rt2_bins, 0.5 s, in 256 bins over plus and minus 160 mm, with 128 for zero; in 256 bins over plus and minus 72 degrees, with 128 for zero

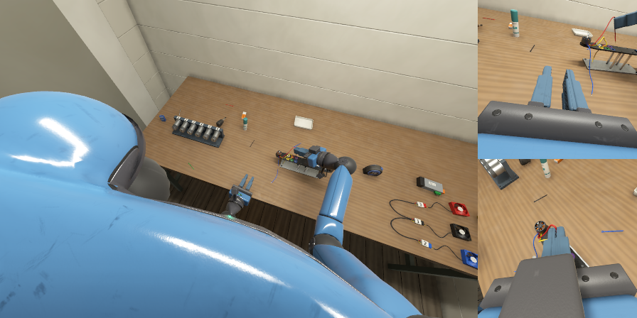R 602 -23 968, 31 79 -53, 92 -39 -4, 1. L 378 129 915, 98 3 -18, 3 -100 0, 20. Base. Camera 88 30 1654, 43 23 -87, 47 -88 0

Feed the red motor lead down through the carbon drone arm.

0 132 137 121 144 116 134 255 128 128 128 128 128 128 200 128 128 128
